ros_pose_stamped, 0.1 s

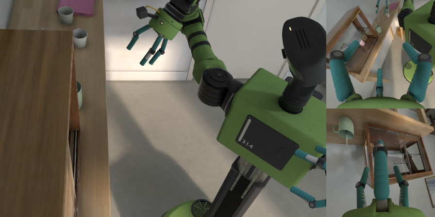R 187 -417 1412, 60 -17 -78, -3 97 -23, 79. L 304 88 1524, -16 -92 -35, -99 17 2, 102. Camera 813 34 2085, -58 -32 -75, -60 79 13
right_pose: {position: {x: 0.1870, y: -0.4165, z: 1.4117}, orientation: {x: -0.052, y: 0.942, z: -0.107, w: 0.315}}
right_gripper: {position: 0.0790}
left_pose: {position: {x: 0.3041, y: 0.0876, z: 1.5245}, orientation: {x: 0.536, y: -0.624, z: 0.361, w: 0.440}}
left_gripper: {position: 0.1020}

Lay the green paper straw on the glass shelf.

right_pose: {position: {x: 0.1982, y: -0.4711, z: 1.3877}, orientation: {x: 0.047, y: 0.927, z: -0.129, w: 0.348}}
right_gripper: {position: 0.0749}
left_pose: {position: {x: 0.3042, y: 0.0877, z: 1.5244}, orientation: {x: 0.536, y: -0.624, z: 0.361, w: 0.440}}
